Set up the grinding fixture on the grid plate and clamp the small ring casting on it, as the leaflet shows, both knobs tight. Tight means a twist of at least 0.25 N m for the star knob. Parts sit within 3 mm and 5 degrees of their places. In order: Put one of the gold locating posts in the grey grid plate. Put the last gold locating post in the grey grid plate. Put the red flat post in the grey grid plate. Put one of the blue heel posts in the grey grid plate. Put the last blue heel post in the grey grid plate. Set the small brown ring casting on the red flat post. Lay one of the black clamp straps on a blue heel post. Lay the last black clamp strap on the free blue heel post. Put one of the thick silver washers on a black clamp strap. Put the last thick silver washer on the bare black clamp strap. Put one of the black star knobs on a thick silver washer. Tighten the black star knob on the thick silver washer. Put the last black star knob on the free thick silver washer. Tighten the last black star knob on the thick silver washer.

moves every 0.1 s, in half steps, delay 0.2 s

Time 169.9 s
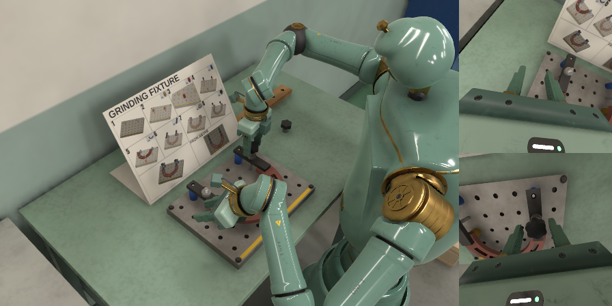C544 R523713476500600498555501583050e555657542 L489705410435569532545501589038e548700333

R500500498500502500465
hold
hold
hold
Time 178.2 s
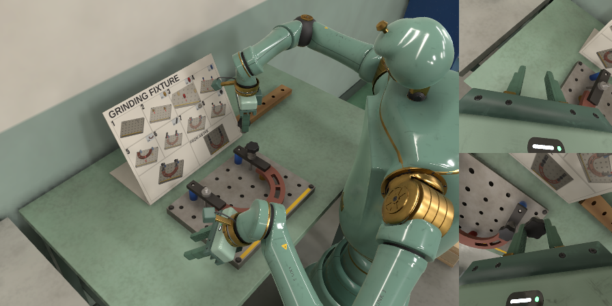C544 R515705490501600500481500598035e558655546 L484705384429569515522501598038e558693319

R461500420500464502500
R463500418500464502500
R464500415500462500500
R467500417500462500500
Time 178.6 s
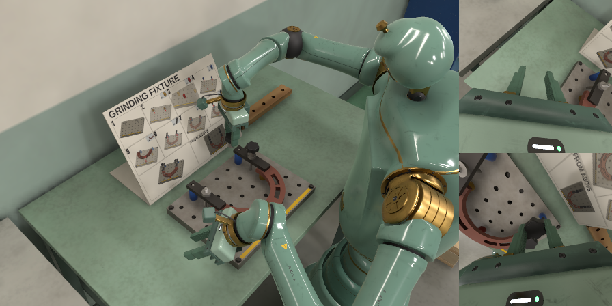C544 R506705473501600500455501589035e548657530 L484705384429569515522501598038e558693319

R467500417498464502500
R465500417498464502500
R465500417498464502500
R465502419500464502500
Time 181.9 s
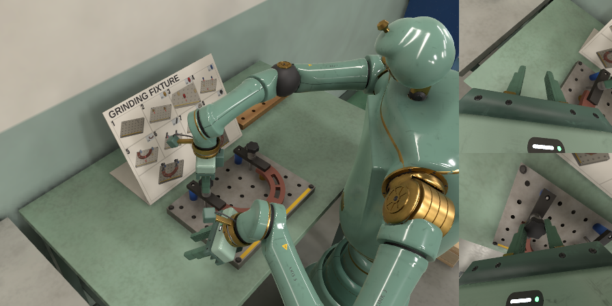C544 R491712438500600499518501598035e541659491 L484705384429569515522501598038e558693319

R498504500498610502500
R498502500498610502500
R498502500498608502500
R498502500498608502500e502474502
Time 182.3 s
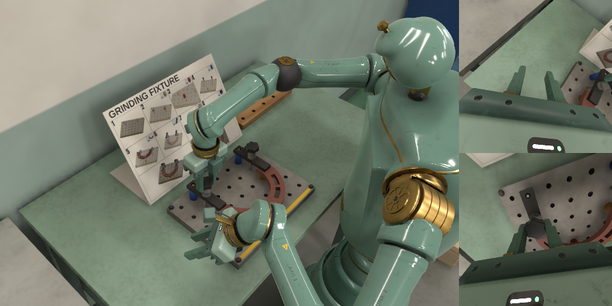C544 R491712438500600499583500555035e541655490 L484705384429569515522501598038e558693319

R498502500498610502500
R498502502498610502500
R498502502498608502500
R498502502498608502500
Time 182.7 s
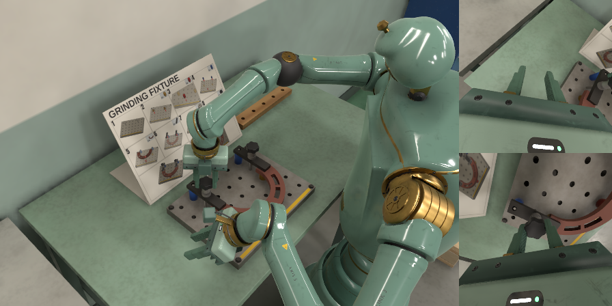C544 R491712438501600499598499478035e541650490 L484705384429569515522501598038e558693319

R498502502498608502500
R498502502498608502500
R498502502498608502500e498496502
R498502502498610502500
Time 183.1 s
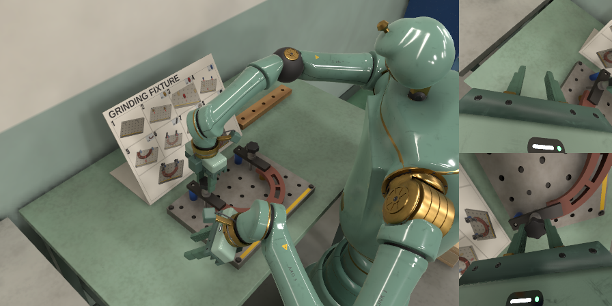C544 R491712438500600499553499415035e542647489 L484705384429569515522501598038e558693319

R498502502498610502500e499500504
R498502502498608502500
R498502502498608502500e499500504
R498502502498608502500e497506507
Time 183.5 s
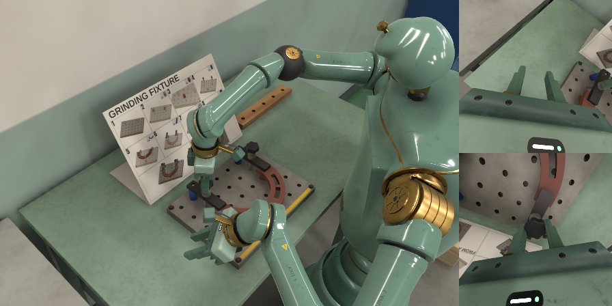C544 R491712438500600499475499403035e542646489 L484705384429569515522501598038e558693319

R498502502498608502500
R498502502498608502500
R498502502498606502500
R498502502498592502500
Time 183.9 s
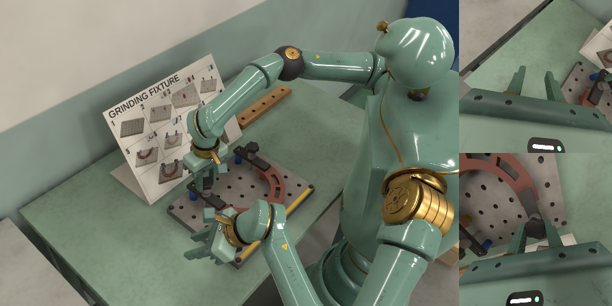C544 R491712438500600499414500450035e542645488 L484705384429569515522501598038e558693319

R500502500498580502500e507476494
R500502500498568502500e511458475
R498500500498544502500e513460475
hold
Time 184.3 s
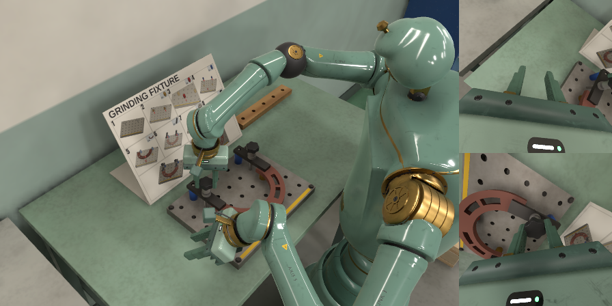C544 R491713438500600499401501513035e543640485 L484705384429569515522501598038e558693319

hold
hold
R498500502500500502515
hold
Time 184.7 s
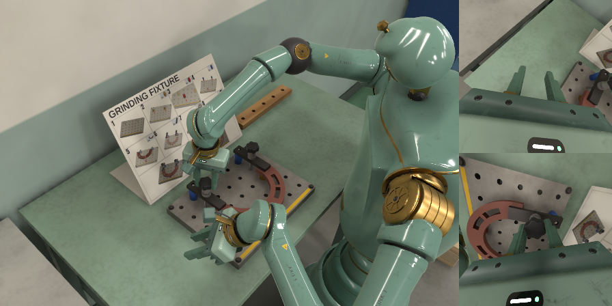C544 R491713438500600498403501526035e544638483 L484705384429569515522501598038e558693319

hold
hold
R502500500500478500500
R502500500500436500500e488530523
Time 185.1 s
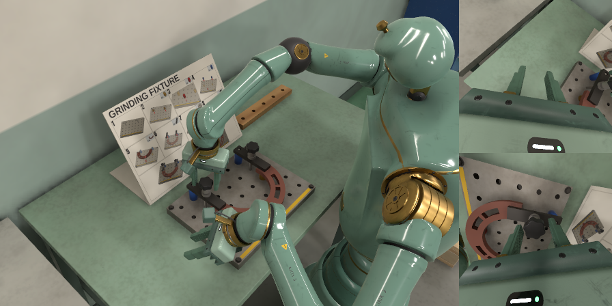C544 R490713439500600499403500526050e544637484 L484705384429569515522501598038e558693319

R502500500500402502500e485544536
R500500502500390502500
R500500500500388500500
R500500498502388500500
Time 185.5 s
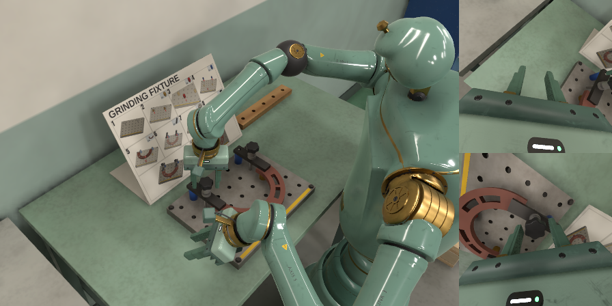C544 R491713439499600498403499474050e542644489 L484705384429569515522501598038e558693319

R502500500502388502500
R502500502502388502500
R502500502500388500500
R500500500500390500500
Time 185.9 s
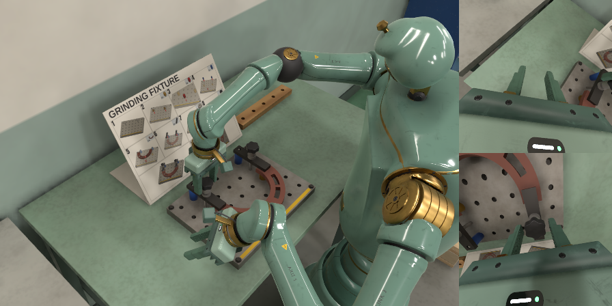C544 R490713439499600498455498411050e541650491 L484705384429569515522501598038e558693319

R500500500502388500500
R502500500502388502500
R502500498502388502500
R502500500502388500500
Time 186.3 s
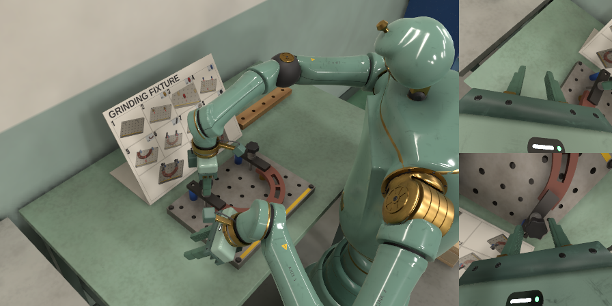C544 R490713439500600498536498407050e541655492 L484705384429569515522501598038e558693319

R502500500500388500500
R502500500500388502500
R502500500502388502500e502514500
R502500500502388500500
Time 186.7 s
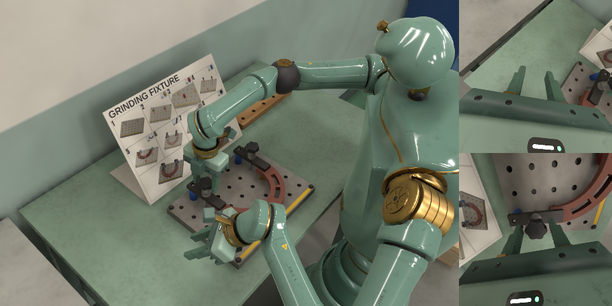C544 R490713439500600498593499464050e541660492 L484705384429569515522501598038e558693319

R502500500502388500500
R500500500500386502500e500510500
R500500500500388502500
R500498502500388502500
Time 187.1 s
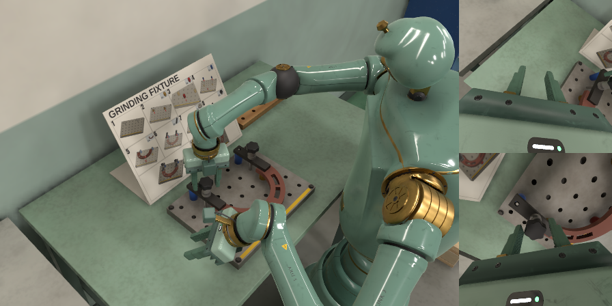C544 R491713438500600499589501545050e541663491 L484705384429569515522501598038e558693319

R502498500500388500500
R502500500502388500500
R502500500502388502500
R502500500500386502500
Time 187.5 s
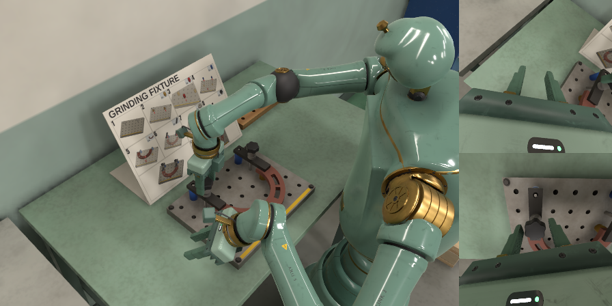C544 R490713439500600498526502596050e541667490 L484705384429569515522501598038e558693319

R500498500500388500500
R502500500500388500500
R502500500500388502500
R502500500500388502500
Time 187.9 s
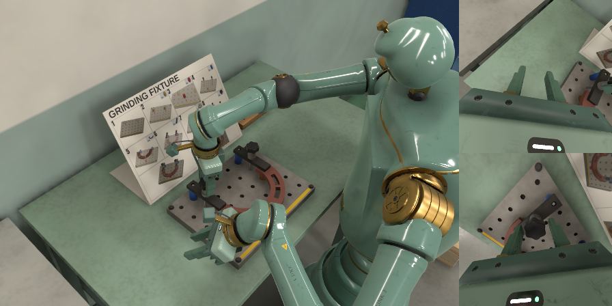C544 R490713439500600498446501584050e542670489 L484705384429569515522501598038e558693319

R500498500500408500500
R500500500502452500500
hold
hold
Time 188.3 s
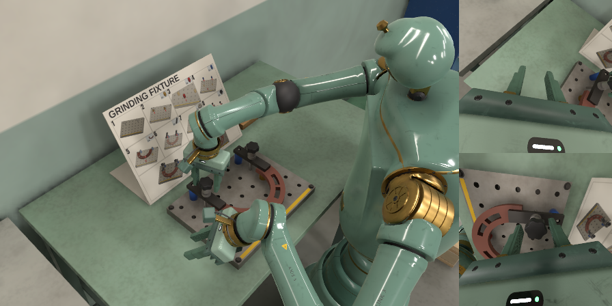C544 R490713439500600498404500527050e542673488 L484705384429569515522501598038e558693319

R502498500500502500460
R502498500498500500460
R500498500500500500460
hold
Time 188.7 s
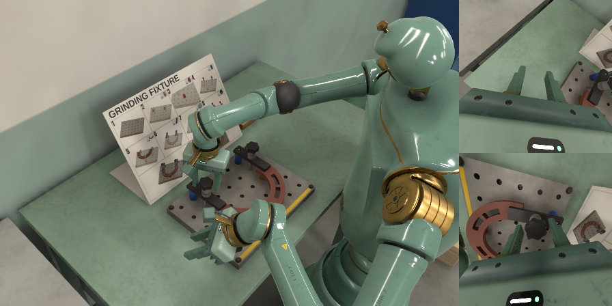C544 R491713438499600498403500526050e542673488 L484705384429569515522501598038e558693319

R502498500500500500460
R502500500500500500490
R502500500500500500490
R502500500500500500490
hold
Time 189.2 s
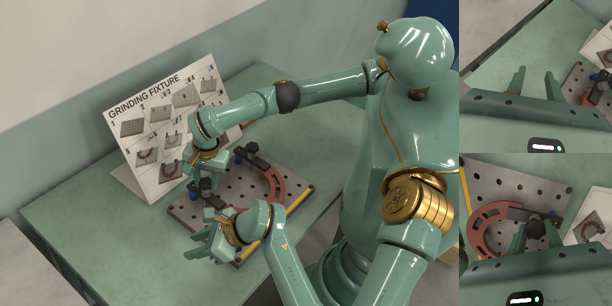C544 R490713439499600499403500526035e542672487 L484705384429569515522501598038e558693319

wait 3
R502500500498544500500
R502500500498590500500
R502500500500608500500
R502500500498608500500e494480511
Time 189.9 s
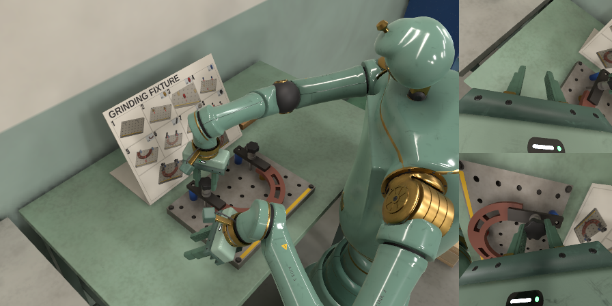C544 R490713439500600498411500546035e542671488 L484705384429569515522501598038e558693319

R502500500498608500500
R502500500498610500500
R502500500498610500500
R502500500498610500500
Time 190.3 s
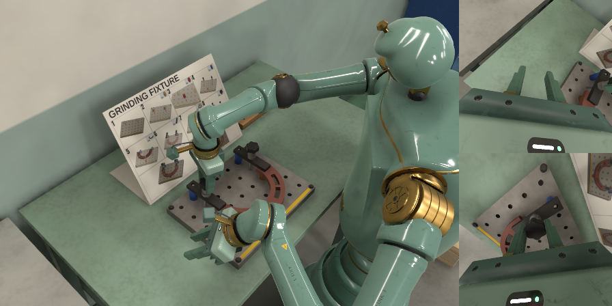C544 R490713439500600499472501596035e541668490 L484705384429569515522501598038e558693319

R500500500498608500500
R500500500498608500500
R500498500498608500500
R500498500498608500500
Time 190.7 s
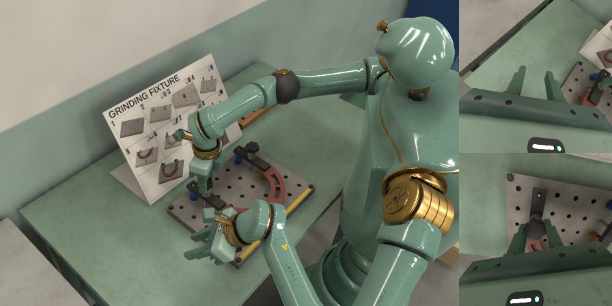C544 R491713438500600499551501586035e541664490 L484705384429569515522501598038e558693319

R500498500498610500500
R500498502498610502500
R500498502498608502500e498478509
R500498502498608502500
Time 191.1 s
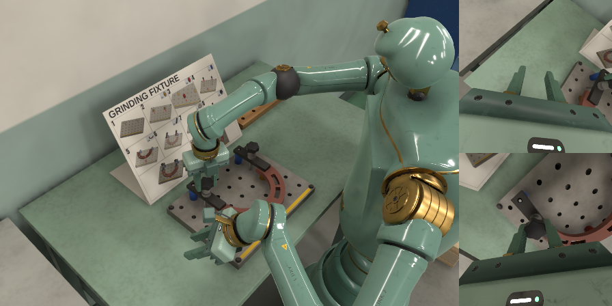C544 R491713438500600499597500522035e541661490 L484705384429569515522501598038e558693319

R500498502498610502500
R500498502498610502500
R500498502498608502500
R500498502498608502500
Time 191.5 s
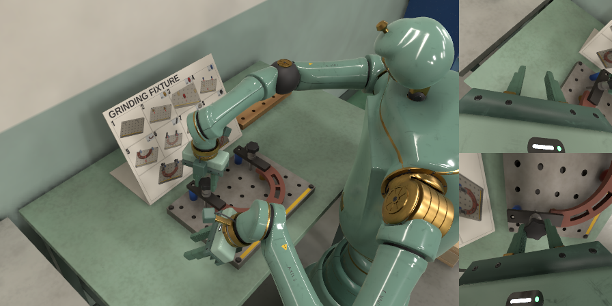C544 R491713438501600499583499445035e541657491 L484705384429569515522501598038e558693319

R500498502498608502500e501474504
R500498502498608502500
R500498502498610502500
R500498502498610502500
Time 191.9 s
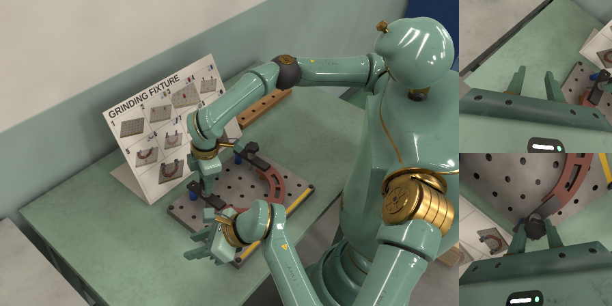C544 R491713438500600499518498402035e541652490 L484705384429569515522501598038e558693319

R502498502498608502500
R502498500498608502500e504472497
R502498500498608502500
R502498500498608502500
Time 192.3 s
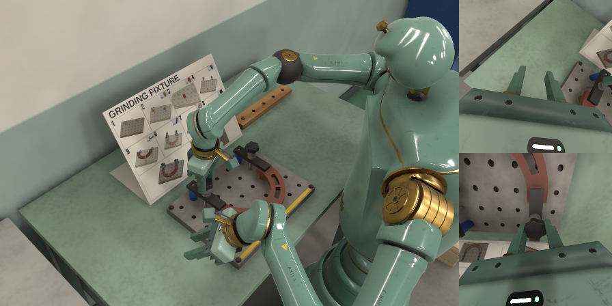C544 R491713438500600498441499419035e541648489 L484705384429569515522501598038e558693319

R502496500498608502500
R500496500498600502500
R500496500498564502500
hold
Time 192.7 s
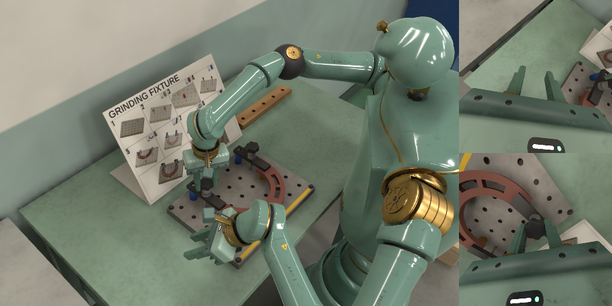C544 R491714438500600499401500487035e542644488 L484705384429569515522501598038e558693319

hold
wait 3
R502494500
hold
hold
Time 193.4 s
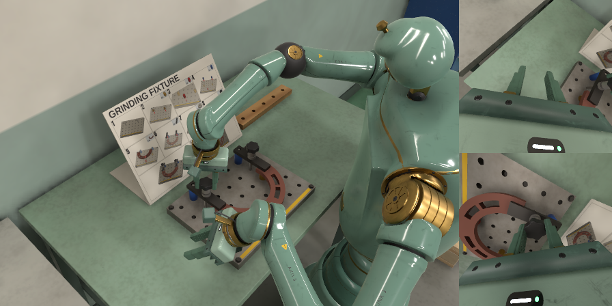C544 R491714438500600499400500505035e542643487 L484705384429569515522501598038e558693319

hold
R502494500498500502515
hold
hold
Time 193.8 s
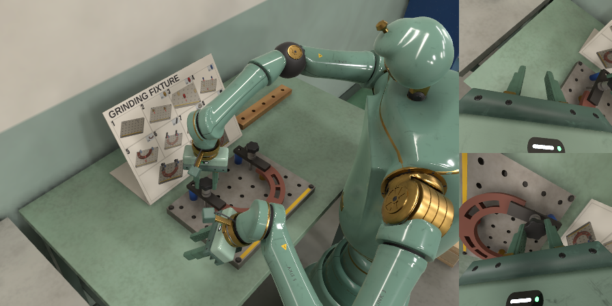C544 R491713438500600498400500505049e542643488 L484705384429569515522501598038e558693319

hold
R500500500500476500500e500500500
R500500500502434500500
R500498500502404502500
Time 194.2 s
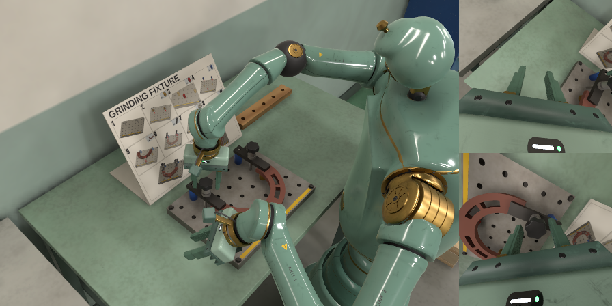C544 R491713438500600498400499498050e542642488 L484705384429569515522501598038e558693319

R500500500500394502500
R502500502500392500500
R502500502502392500500e497520505
R500500500502392502500
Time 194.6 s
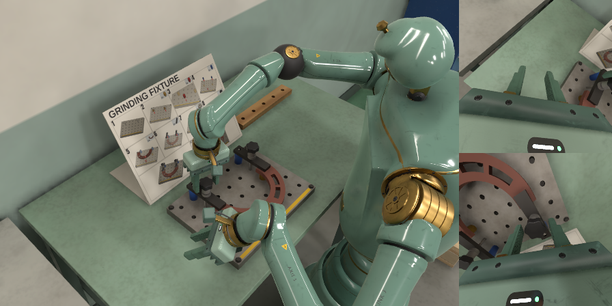C544 R491713438499600498428498430050e541647490 L484705384429569515522501598038e558693319

R500500500502392502500
R502502502502392500500
R502500500502392500500
R502500500500392500500
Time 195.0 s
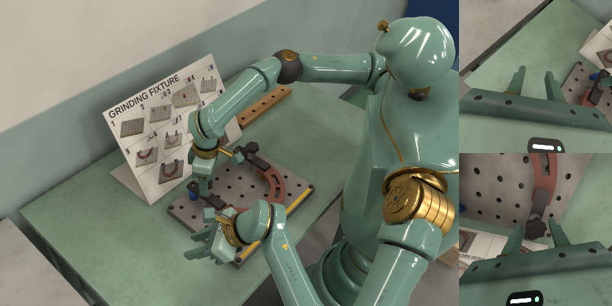C544 R491713438499600498501498400050e541652491 L484705384429569515522501598038e558693319

R502500500500392500500
R500500500502392502500e500514500
R500500500502392502500
R502500500502392500500
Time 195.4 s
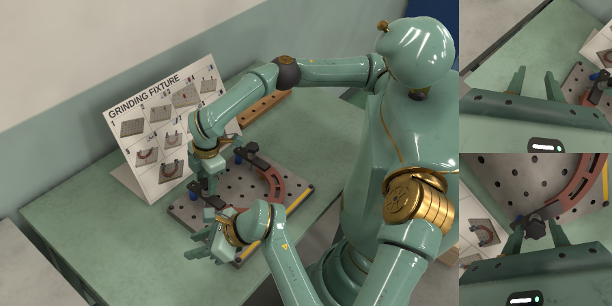C544 R491713439500600498573499431050e541656492 L484705384429569515522501598038e558693319

R502500500500392500500
R502498500500392502500
R500498500500394502500
R500500500502394502500
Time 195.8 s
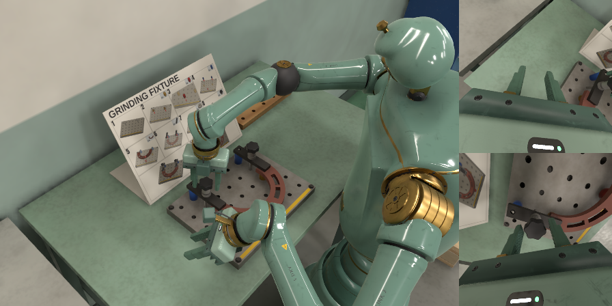C544 R491713438500600498600500505050e541661492 L484705384429569515522501598038e558693319

R502500500502392502500
R502500500500392500500
R500500500500392500500
R500500500502392502500
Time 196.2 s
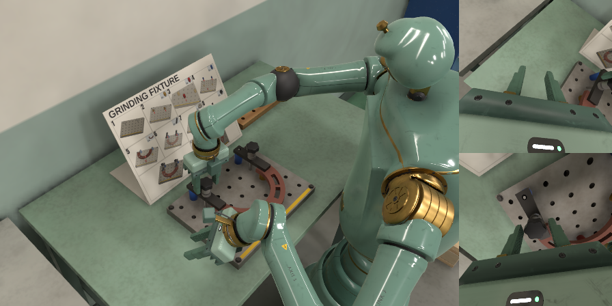C544 R491713438500600498566502575050e541665491 L484705384429569515522501598038e558693319

R502500500502392502500
R502500500500392500500e502510500
R502498500500392500500
R500498502500416502500
